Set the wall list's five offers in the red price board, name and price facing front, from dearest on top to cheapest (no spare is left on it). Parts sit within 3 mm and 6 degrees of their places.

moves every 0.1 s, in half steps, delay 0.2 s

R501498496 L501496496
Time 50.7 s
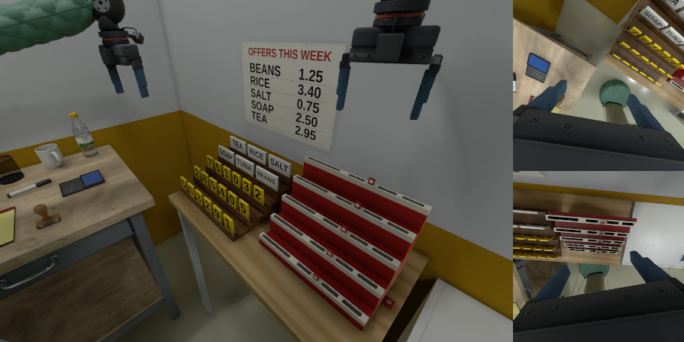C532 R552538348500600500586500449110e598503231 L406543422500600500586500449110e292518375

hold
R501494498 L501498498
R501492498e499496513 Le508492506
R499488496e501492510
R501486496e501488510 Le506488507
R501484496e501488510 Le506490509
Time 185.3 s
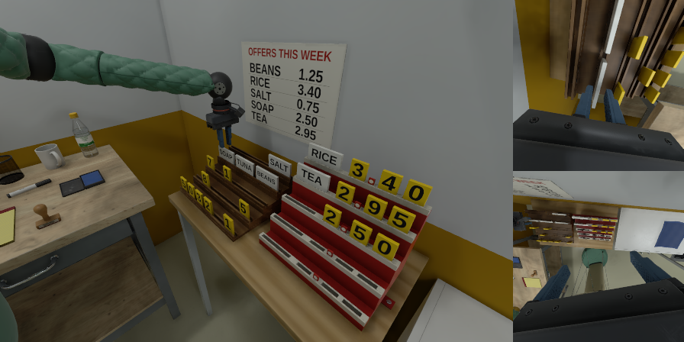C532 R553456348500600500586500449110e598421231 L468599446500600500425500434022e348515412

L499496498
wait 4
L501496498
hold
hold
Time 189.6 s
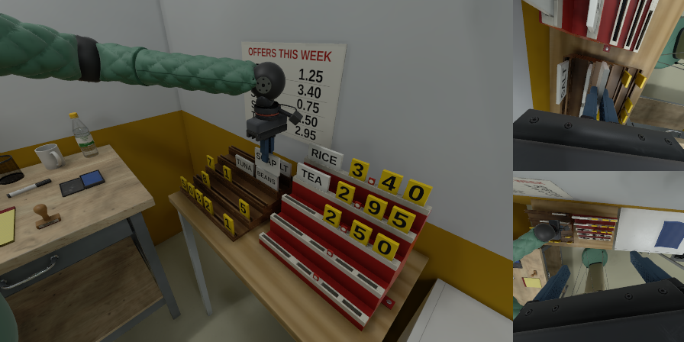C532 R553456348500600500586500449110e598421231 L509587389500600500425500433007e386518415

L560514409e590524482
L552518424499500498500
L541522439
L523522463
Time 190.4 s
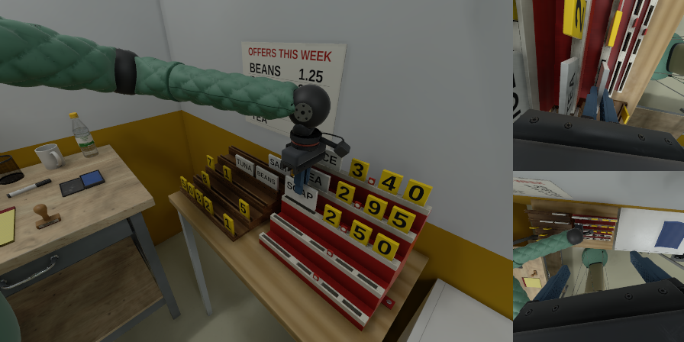C532 R553456348500600500586500449110e598421231 L526595365500600500425500433007e408525409

hold
L499500498
L499504498
L498510499
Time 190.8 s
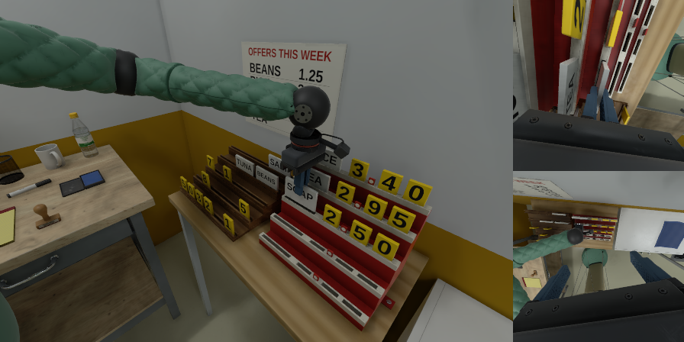C532 R553456347500600500586500449110e598421231 L526595365500600500425500434007e408526409

L498514499
L498516499
L498514499
L498508499
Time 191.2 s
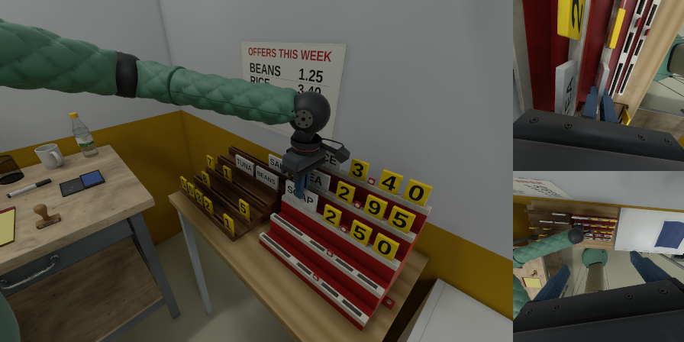C532 R553456348500600500586500449110e598421231 L527599365500600500425500434007e409527409

L498504499
hold
hold
L496498499500500500510
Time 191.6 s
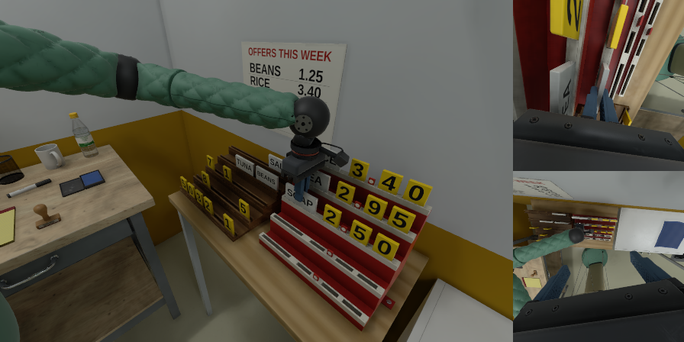C532 R553456347500600500586500449110e598421231 L527600365500600500425500434007e409528408

L496498499500500500506
hold
L498498499
hold
hold
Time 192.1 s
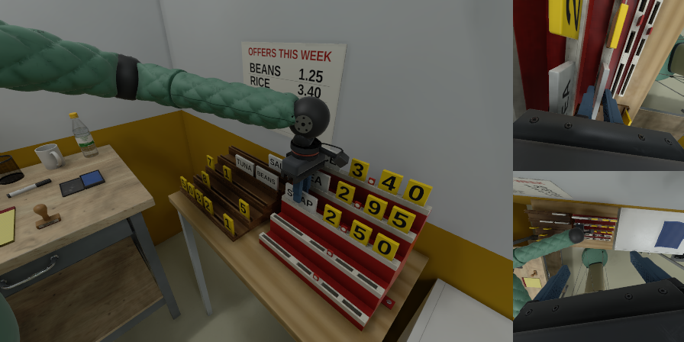C532 R553456348500600500586500449110e598421231 L526600365500600500425500434013e409528408

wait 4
L496498501
hold
hold
hold
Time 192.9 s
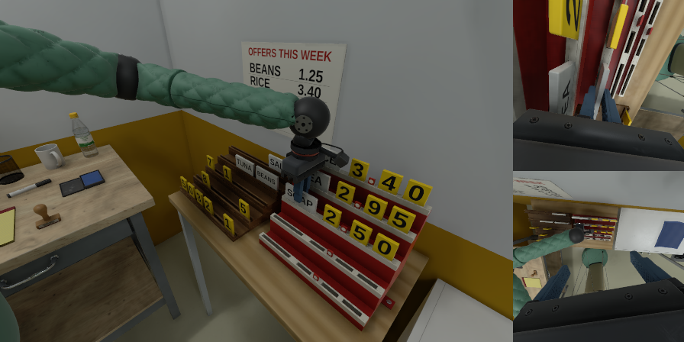C532 R553456348500600500586500449110e598421231 L526600365500600500425500434013e409528408

L496482499500500500509
L496466499
L496450499
L492440500e504470507
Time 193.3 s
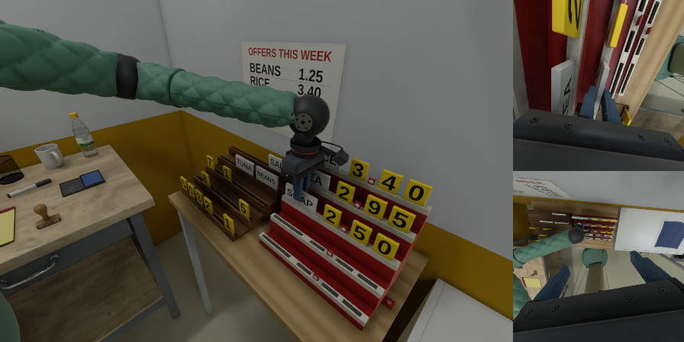C532 R553456348500600500586500449110e598421231 L526597366500600500425500433022e408527409

L477448506
L456468512
L427496522
L410514529
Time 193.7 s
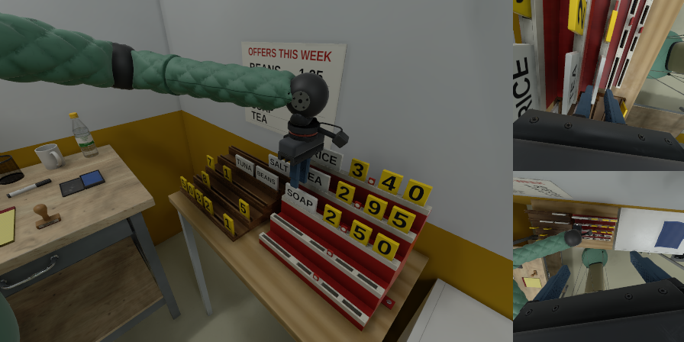C532 R553456347500600500586500449110e598421231 L522588367500600500425500434022e404521411

L401530533
L403538533e410508506
L408548529
L416554525
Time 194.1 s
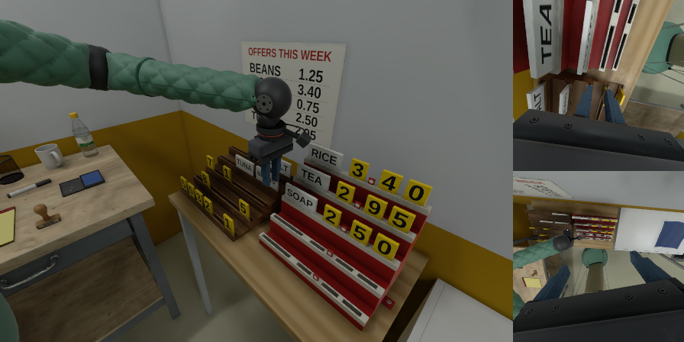C532 R552456348500600500586500449110e598421231 L502594374500600500425500434022e384523414

L435558520
L460554513
L477544506
L490526501
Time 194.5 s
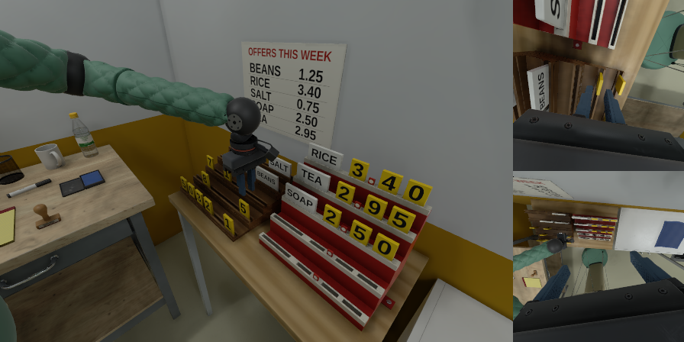C532 R553456347500600500586500449110e598421231 L489606379500600500425500434022e370527413

L496512499
hold
hold
hold
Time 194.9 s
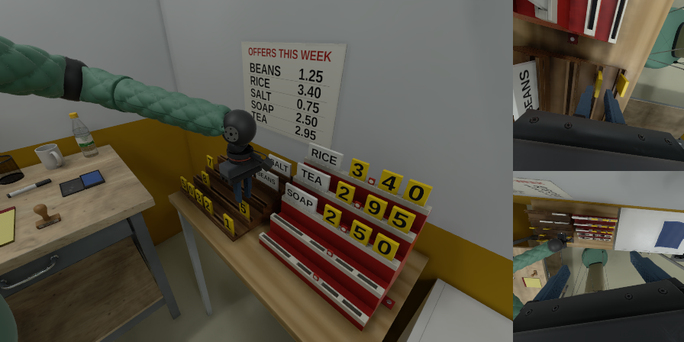C532 R553456348500600500586500449110e598421231 L487610379500600500425500434022e368529412

L498508499
L498520499
L498532499
L498536499
L498530499
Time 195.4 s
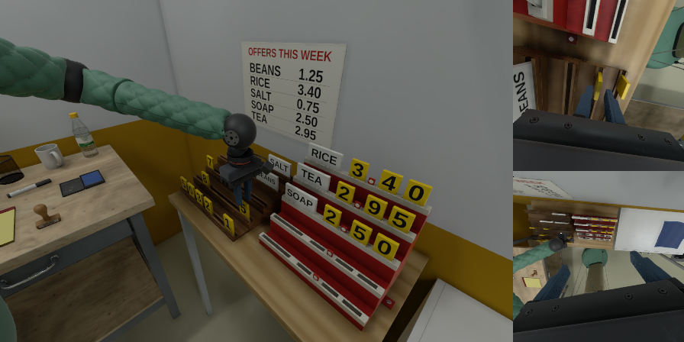C532 R553456348500600500586500449110e598421231 L488614379500600500425500433022e369531411

L498520499e508508498
L498508499
hold
hold
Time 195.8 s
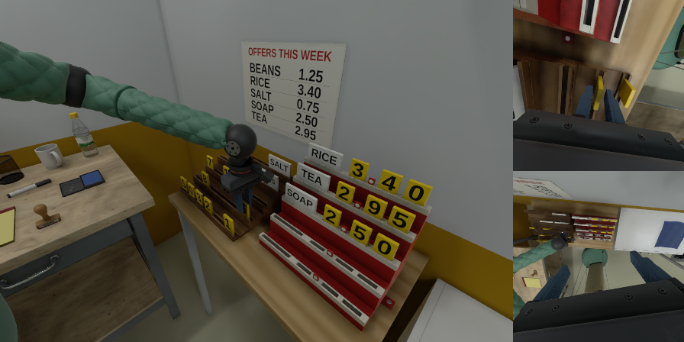C532 R553456348500600500586500449110e598421231 L488619379500600500425500434022e370533411

L496498501499500498478
hold
hold
hold
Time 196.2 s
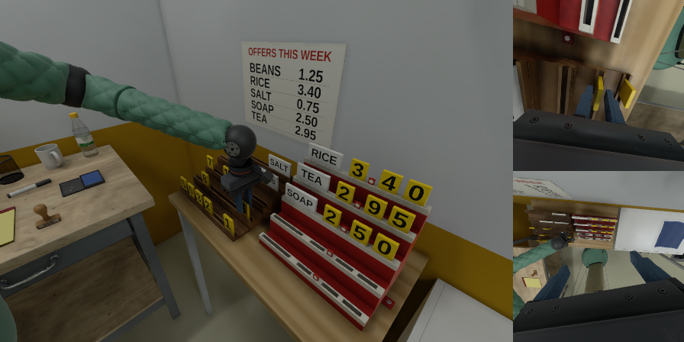C532 R553456348500600500586500449110e598421231 L487620379500600500425500434012e369533410

hold
hold
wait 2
L498482499
L499466498
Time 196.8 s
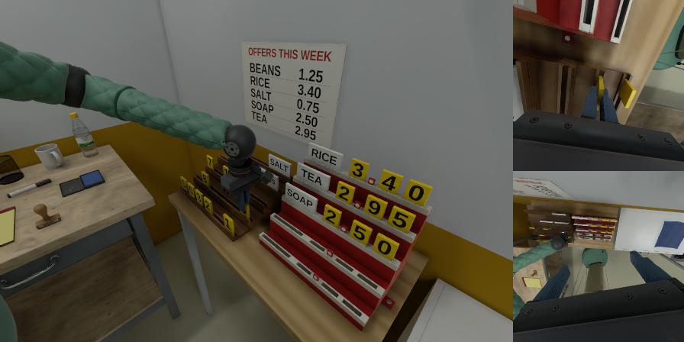C532 R553456348500600500586500449110e598421231 L487620379500600500425500434007e369533410

L502446493
L510432485
L532432466
L556440447e576488506
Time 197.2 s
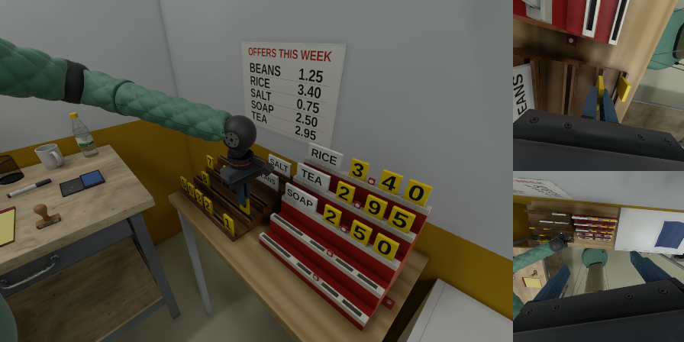C532 R553456348500600500586500449110e598421231 L489610377501600500425500434007e370529412

L569460434e596496501
L576472428
L579480425
L578486423
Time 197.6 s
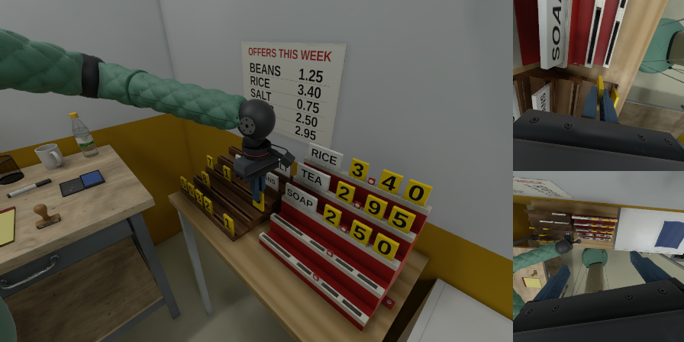C532 R553456348500600500586500449110e598421231 L503600365500600500425500434007e387528412

L577490425
L578492423
L577496425e607512467
L579498425
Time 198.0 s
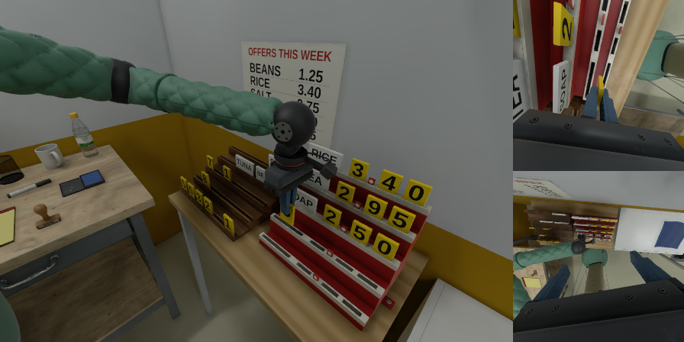C532 R553456348500600500586500449110e598421231 L520599348500600500425500433007e409532407

L579500427
L577504425
L578508423
L574510428
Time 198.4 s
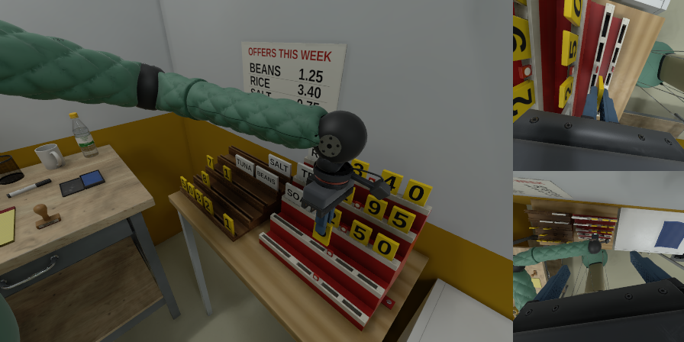C532 R553456347500600500586500449110e598421231 L538599332500600500425500434007e431534398

L562516438e579514447
L547520452
L528520472
L509516487
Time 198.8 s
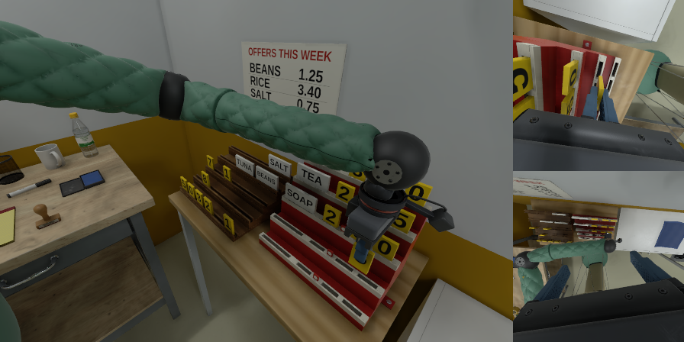C532 R553456347500600500586500449110e598421232 L552603319500600500425500434007e447537388

L501510496
hold
L498498499
hold
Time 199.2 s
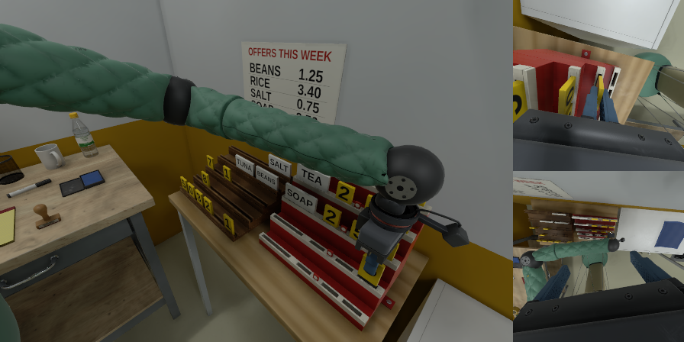C532 R553456348500600500586500449110e598421232 L554606317500600500425500434007e448539386

hold
hold
L498500501
L496504501
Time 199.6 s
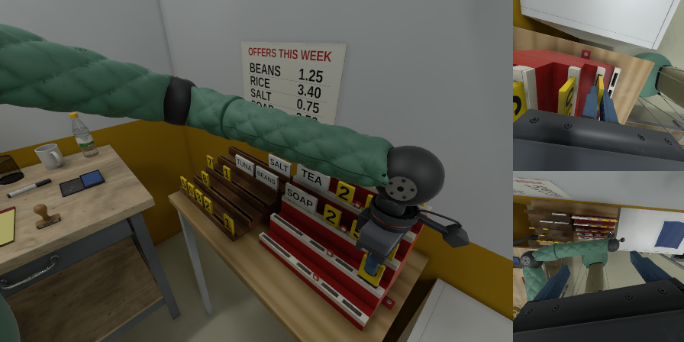C532 R553456347500600500586500449110e598421232 L554606317500600500425500434007e449539386

L496510501
L496514499
L498516499
L496514501
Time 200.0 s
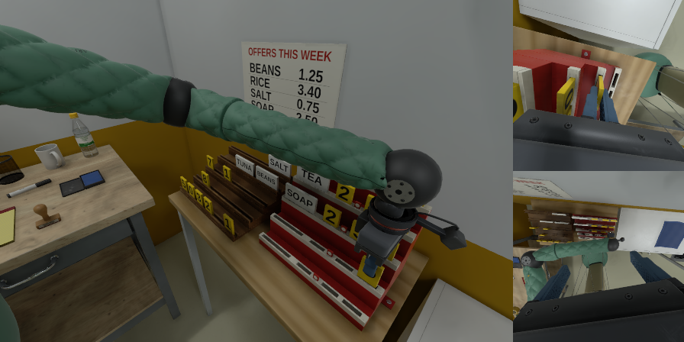C532 R553456348500600500586500449110e598421232 L554609317500600500425500434007e448540385

L498508501
L496504501
L496502499
L496500499
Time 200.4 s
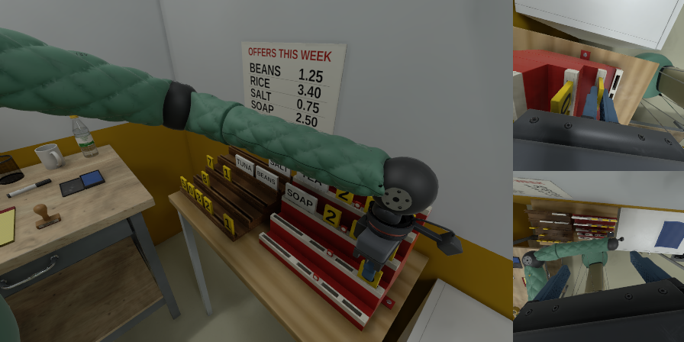C532 R553456347500600500586500449110e598421232 L554611317500600500425500434007e448542385

L496500499501500502500
hold
hold
L496500499500500500510
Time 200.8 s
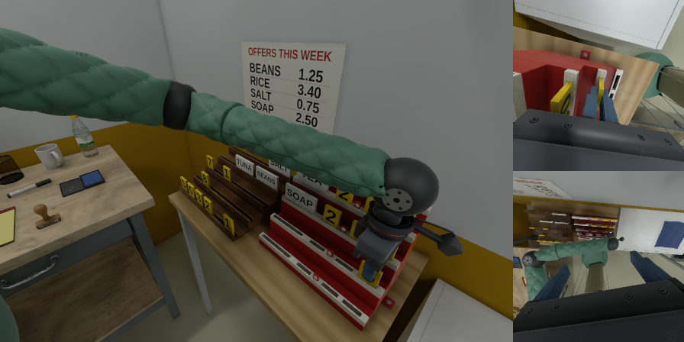C532 R553456348500600500586500449110e598421232 L554611317500600500425500434007e448542385

L496500499500500500506
hold
hold
hold
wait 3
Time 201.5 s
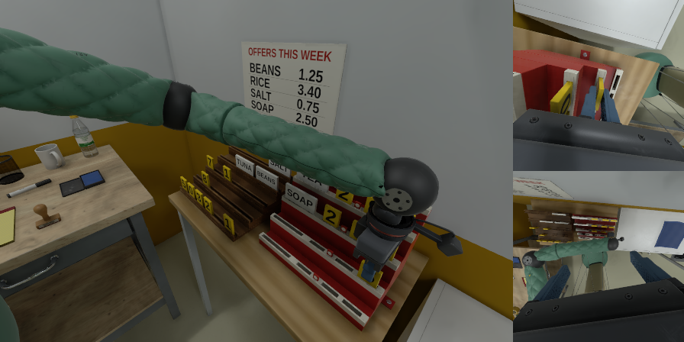C532 R553456348500600500586500449110e598421232 L554612317500600500425500434013e448542385

hold
hold
L498482499502500499509
L498466499
L496446501500500500500
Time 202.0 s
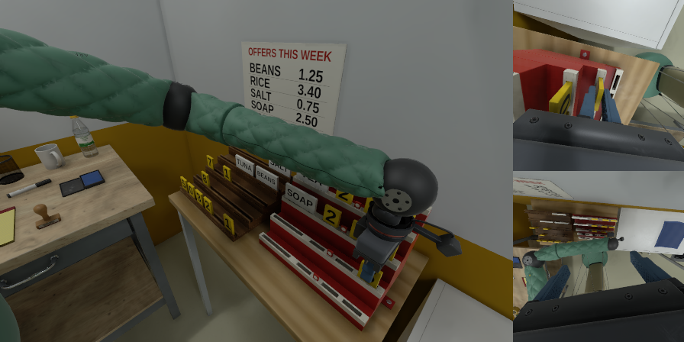C532 R553456348500600500586500449110e598421232 L554611317500600500425500434013e448541385

L493436504
L475440515e489470522
L456458529
L432476548
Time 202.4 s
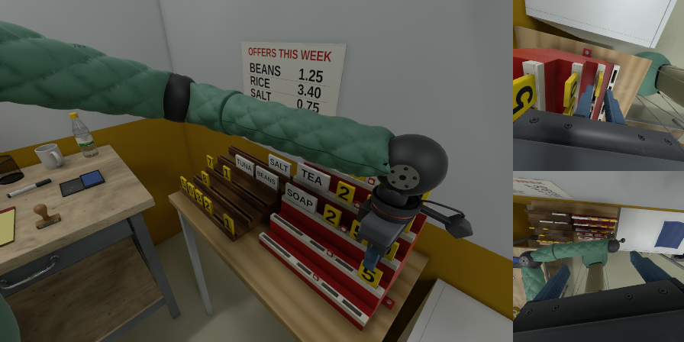C532 R553456347500600500586500449110e598421232 L552599319500600500425500434022e447536388

L416492558
L410504564
L410510564
L410512564e407496538
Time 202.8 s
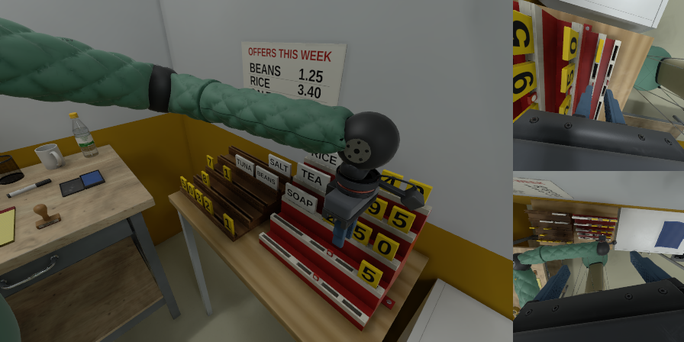C532 R553456348500600500586500449110e598421232 L536597331500600500425500434022e430534399

L410510564e404490536
L410510564e401490533
L412510563
L410510564
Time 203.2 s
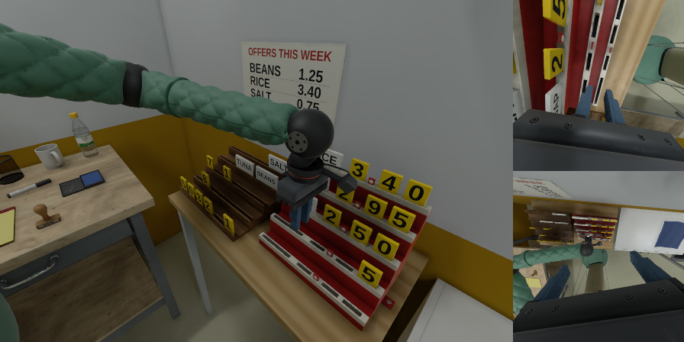C532 R553456347500600500586500449110e598421231 L517600345500600500425500434022e408532407

L410510564
L408512566
L408512565
L412512563e402482506
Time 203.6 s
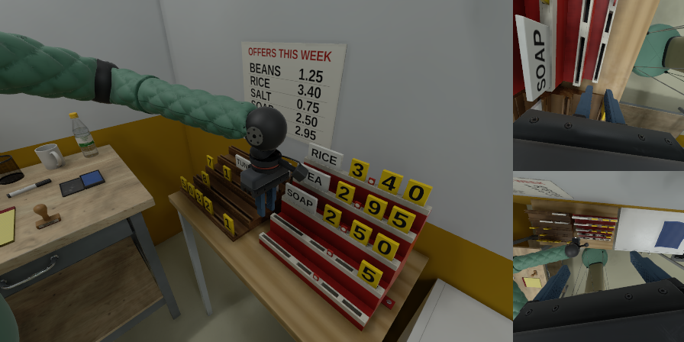C532 R553456348500600500586500449110e598421231 L498603359500600500425500434022e385530411

L412512563e405478503
L410514566
L410518564
L412520563
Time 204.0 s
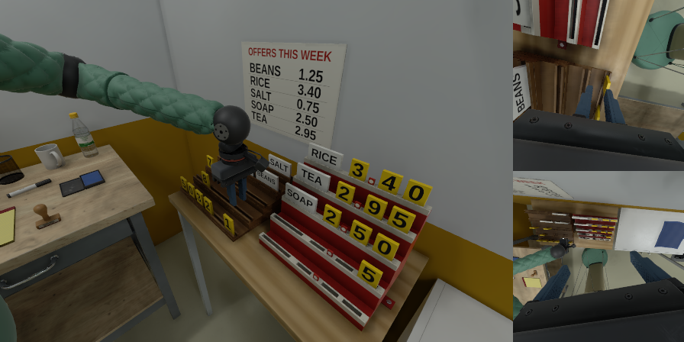C532 R553456348500600500586500449110e598421231 L480606373500600500425500434022e362526412

L413522561
L427524551
L444526538e454492490
L465522524
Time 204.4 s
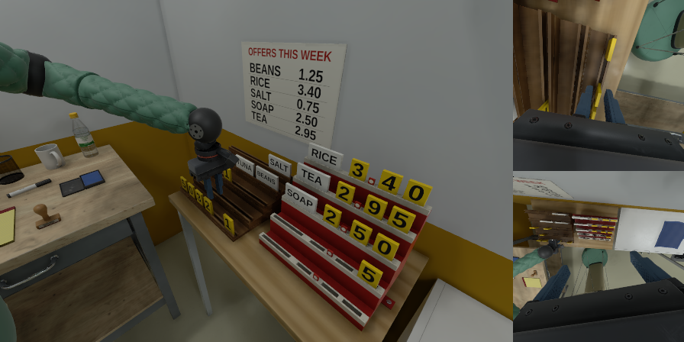C532 R553456348500600500586500449110e598421231 L462611386500600500425500434022e342524409

L484516511
L496508501
L498502501
hold
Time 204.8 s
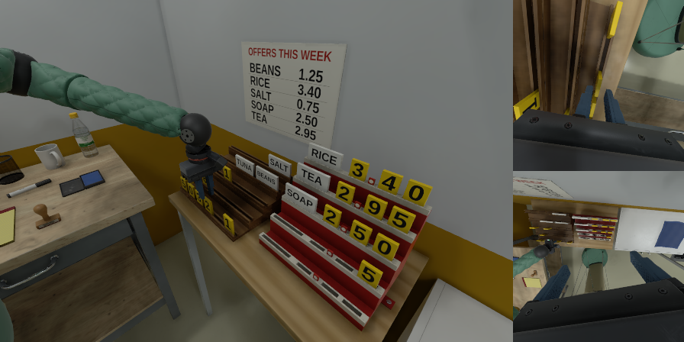C532 R553456348500600500586500449110e598421231 L458615390500600500425500434022e338524408

hold
L499498496
hold
hold
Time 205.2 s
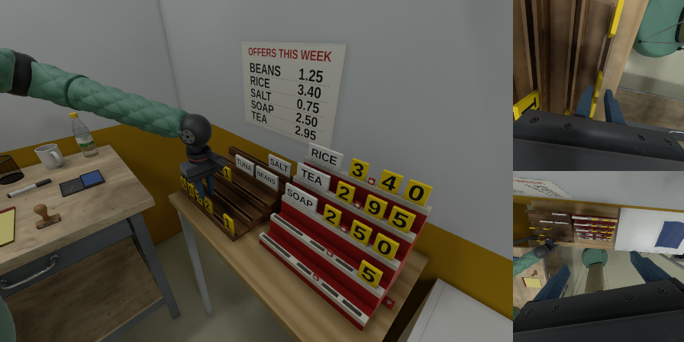C532 R553456348500600500586500449110e598421231 L458615390500600500425500434022e338524408

hold
hold
L501498498
hold
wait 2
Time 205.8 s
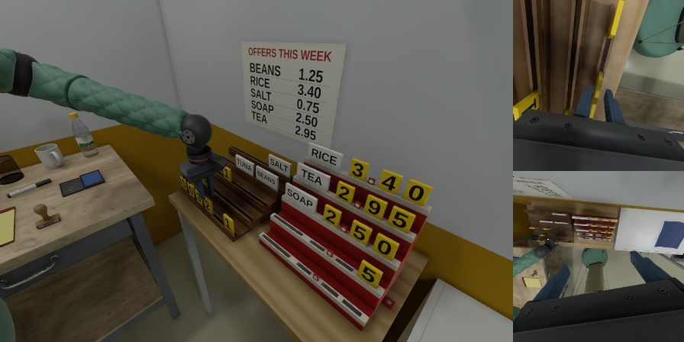C532 R553456348500600500586500449110e598421231 L458616390500600500425500434022e338524408

L498508499
L498520499
L498532499
L499536498
L499530498
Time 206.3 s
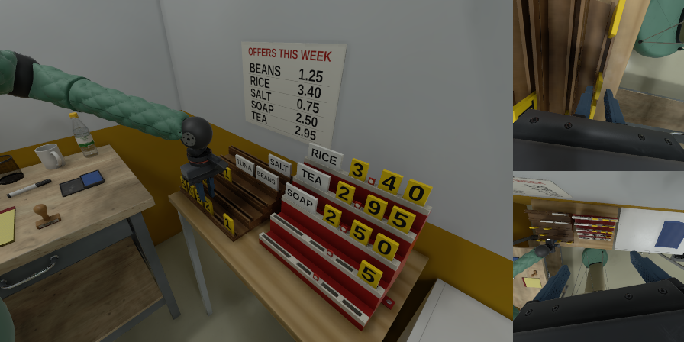C532 R553456348500600500586500449110e598421231 L458619390500600500425500434022e339526407

L499520498
hold
hold
L499496498500500500478
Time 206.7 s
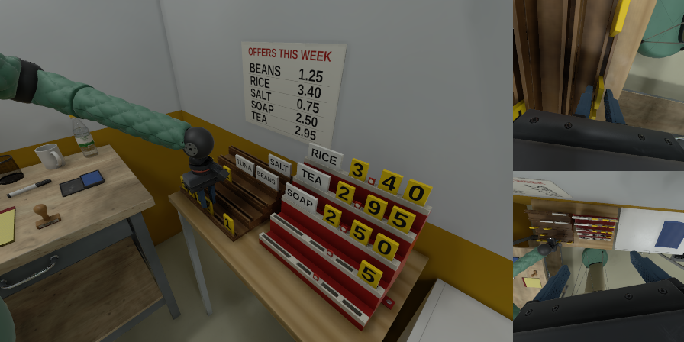C532 R553456348500600500586500449110e598421231 L458625390500600500425500434022e340529407

hold
hold
L498498499
hold
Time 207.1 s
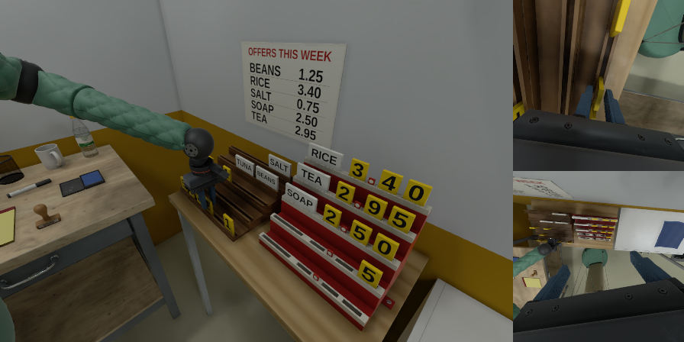C532 R553456348500600500586500449110e598421231 L458625390500600500425500434007e340529407

hold
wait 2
L499484498
L499466498
L507442494
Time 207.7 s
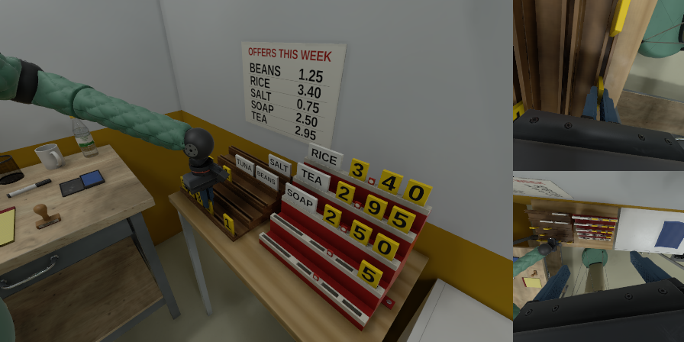C532 R553456348500600500586500449110e598421231 L458625390500600500425500434007e339528407

L517426485e518472514
L539426469
L562434454
L578450444
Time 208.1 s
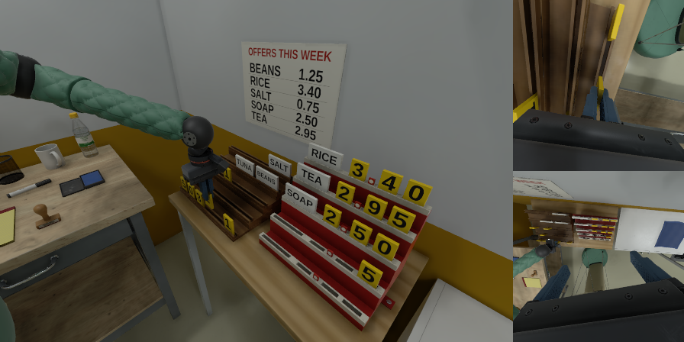C532 R552456348500600500586500449110e598421231 L460612388500600500425500433007e342523409

L586462437
L588474435e609512514
L588480435e612512509
L587482433e615518502
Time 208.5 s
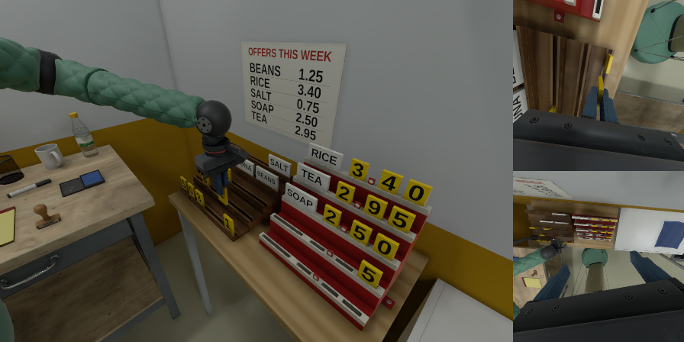C532 R553456348500600500586500449110e598421231 L478603376500600500425500434007e362525412

L588484435e613518496
L588484435e614516492
L589484432e615516487
L586484435e611514482
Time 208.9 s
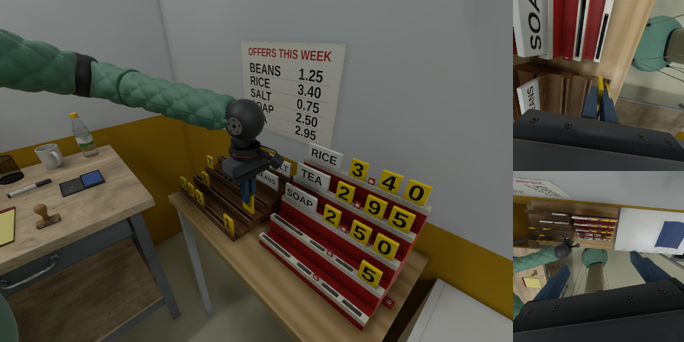C532 R553456348500600500586500449110e598421231 L497600362500600500425499434007e386528412

L588484435
L588484435
L586484435
L588482435
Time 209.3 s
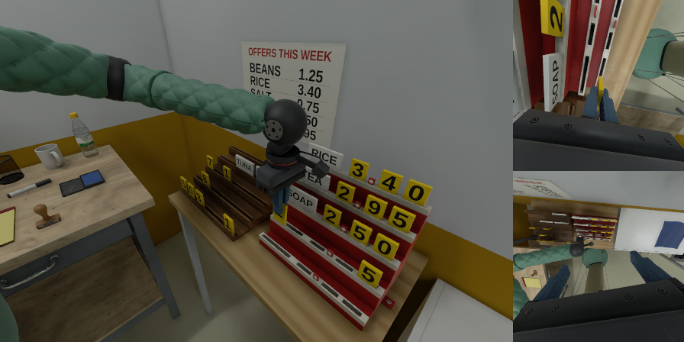C532 R553456348500600500586500449110e598421231 L517597348499600500425499434007e410530407

L586488435e607504458
L581502439
L569518448
L548538462
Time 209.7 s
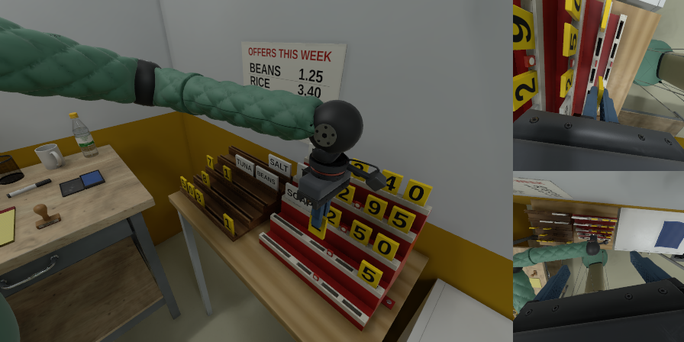C532 R553456347500600500586500449110e598421231 L536595334499600500425499434007e431531399

L527548478
L510540491
L501526496
L498512499
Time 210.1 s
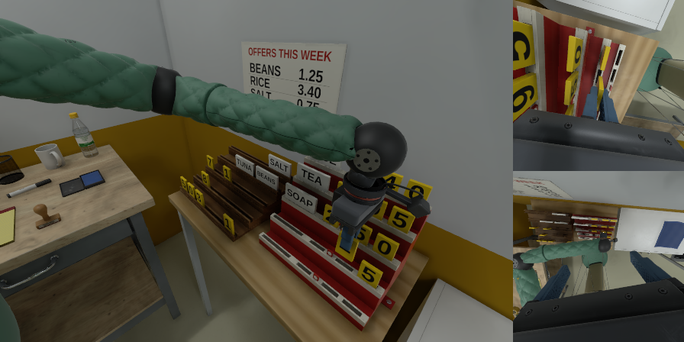C532 R553456347500600500586500449110e598421232 L546604327499600500425499434007e439537393

hold
L498498499
hold
hold
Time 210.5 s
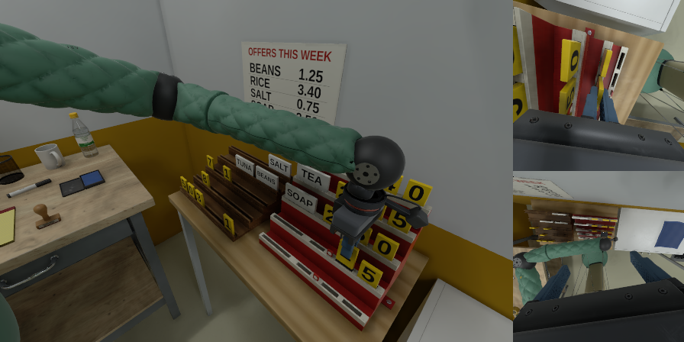C532 R553456348500600500586500449110e598421231 L546606327500600500425500434007e439538392

hold
hold
hold
L494496500
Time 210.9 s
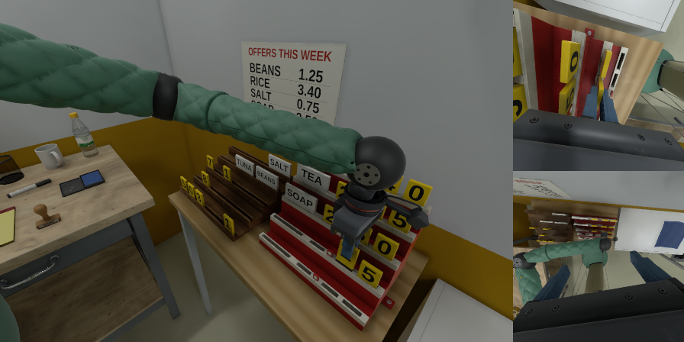C532 R553456347500600500586500449110e598421232 L546606327500600500425500434007e439538393

L494496500
hold
hold
L498500499
